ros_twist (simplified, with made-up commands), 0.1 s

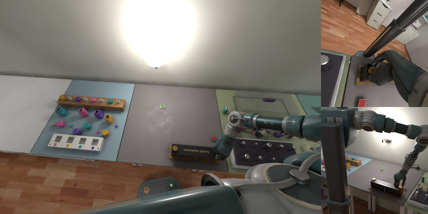R 227 -361 88, -1 0 -100, -79 62 1, 32, tips 15 23 124, 23 70 126, 6 70 125, -10 40 62, -22 40 55. Base. Camera 120 -18 822, 52 -9 -85, -17 -99 0

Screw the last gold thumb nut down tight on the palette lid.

twist: {linear: {x: 0.003, y: 0.003, z: 0.000}, angular: {x: 0.01, y: 0.01, z: 1.95}}
gripper: {position: 0.032}
thumb: {thumb_x: 0.000, thumb_y: 0.000, thumb_z: 0.000}
index: {index_x: 0.000, index_y: 0.011, index_z: 0.000}
middle: {middle_x: 0.000, middle_y: 0.000, middle_z: 0.000}
ring: {ring_x: 0.000, ring_y: 0.000, ring_z: 0.000}
little: {little_x: 0.000, little_y: 0.000, little_z: 0.000}
cmd_vel: {linear: {x: 0.000, y: 0.000}, angular: {z: 0.00}}
